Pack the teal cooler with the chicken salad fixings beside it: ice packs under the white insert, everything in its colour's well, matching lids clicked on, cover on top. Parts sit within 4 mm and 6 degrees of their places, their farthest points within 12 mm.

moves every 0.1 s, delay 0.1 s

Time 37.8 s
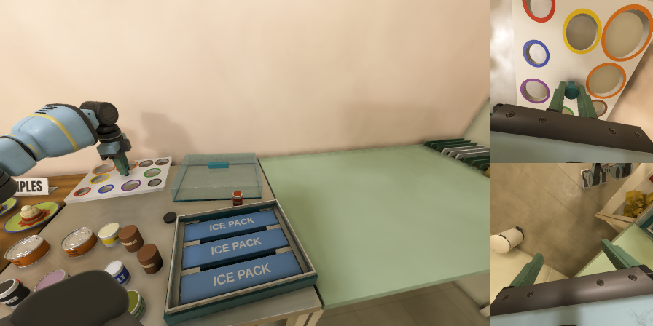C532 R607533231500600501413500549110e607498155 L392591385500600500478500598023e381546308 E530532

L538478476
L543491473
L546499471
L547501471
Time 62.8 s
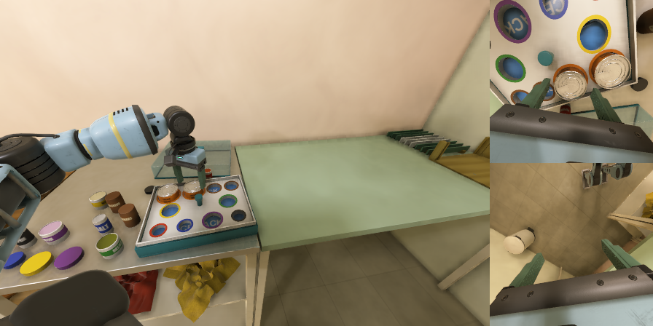C532 R607533231500600501413500549110e606498155 L456594366500600500406500535078e396547320 E530532

L470493468
L466503464
L466507463
L466507462
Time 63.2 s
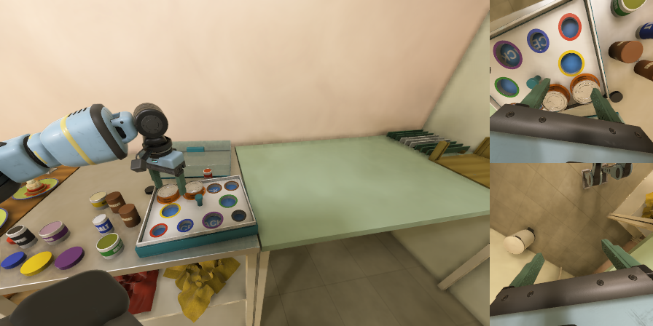C532 R607533231500600501413500549110e606497155 L443591352500600500406500535078e383547310 E530532

L466507462
L466507463
L466508463
Re500500501 L467508464e476505453
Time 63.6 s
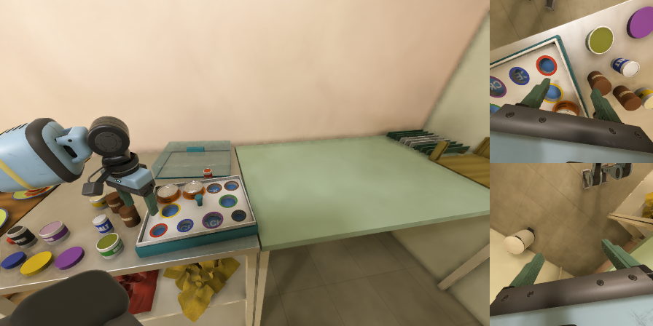C532 R607533231500600501413500549110e606498155 L429594336500600500406500535078e368548292 E530532

L468509464e479508452
L473510470
L480510478
L489507488
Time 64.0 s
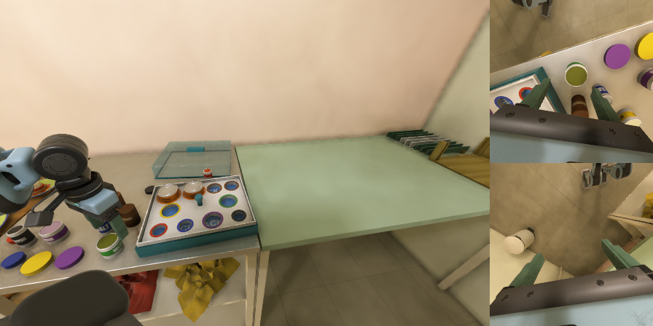C532 R607533231500600501413500549110e607498155 L416598322500600500406500535078e359551272 E530532

hold
hold
hold
L500500500
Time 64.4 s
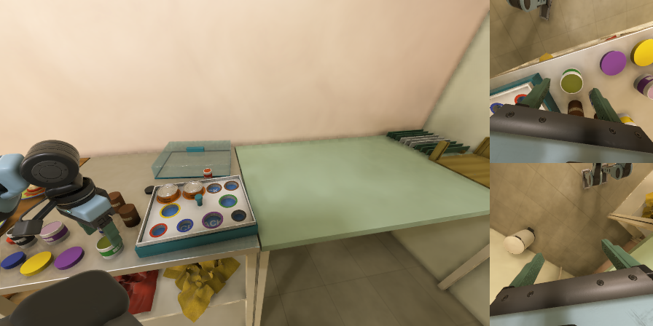C532 R607533231500600501413500549110e606497155 L414599320500600500406500535078e358550267 E530532

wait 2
L500510500500500500484
L499519500
L499519500
L500514500
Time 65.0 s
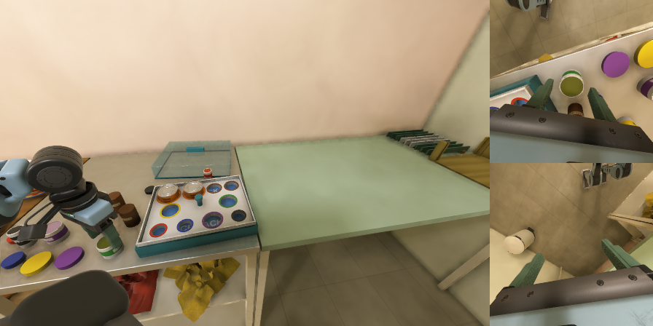C532 R607533231500600501413500549110e606497155 L414605320500600499406500535062e358550267 E530532

L500508500
L500503500
hold
hold
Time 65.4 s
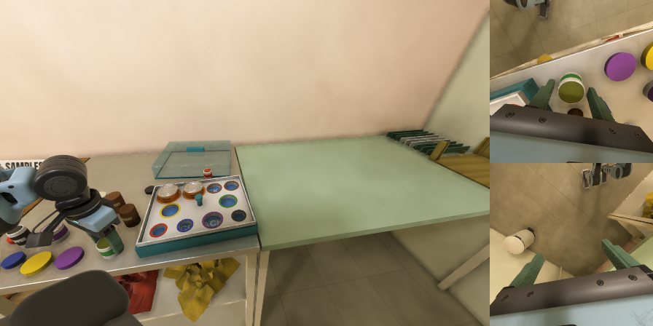C532 R607533231500600501413500549110e606497155 L414608320500600500406500535062e358550267 E530532

L500500500500500500482
hold
hold
hold
L501493501
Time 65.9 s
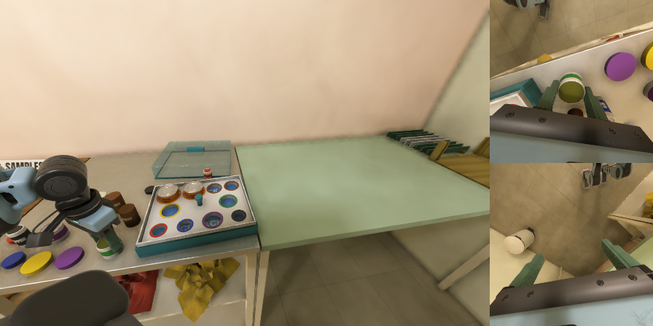C532 R607533231500600501413500549110e606497155 L414608320500600500406500535047e358550267 E530532

L503482502
L510472505e503503513
L521465510e509501529
L532466516e514498543
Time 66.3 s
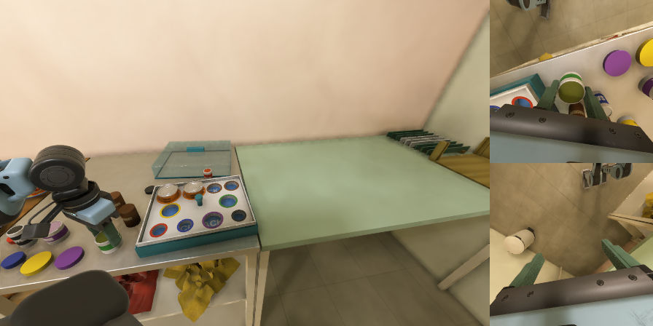C532 R607533231500600501413500549110e606497155 L417598322500600500406500535047e360550273 E530532

L541473520
L545481522
L547486523
L547490524
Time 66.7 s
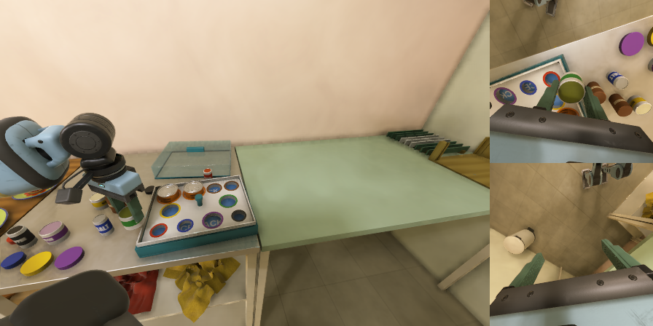C532 R607533231500600501413500549110e606497155 L432588329500600499406500535047e367548290 E530532

L548493524
L548495524
L548495524e541492536
L548497524e542492532
